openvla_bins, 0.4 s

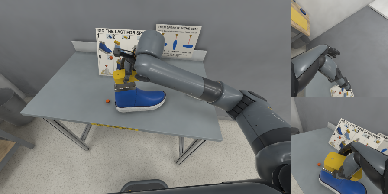R -91 -97 537, -36 65 67, -21 -76 62, 53, tips 16 13 123, 27 83 125, 6 83 124, -14 43 56. L -553 -2 162, 44 -77 46, 88 27 -39, 96, tips 17 13 122, 29 -106 123, 6 -107 125, -18 -107 121. Base. Head -4 51. Camera 594, 0 -63 -78

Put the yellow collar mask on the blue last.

112 145 144 128 128 128 101 128 128 128 128 128 128 128 128 128 128 128 128 128 127 129 128 128 128 255 128 128 128 128 128 128 128 128 128 128 128 128 128 128 128 128 128
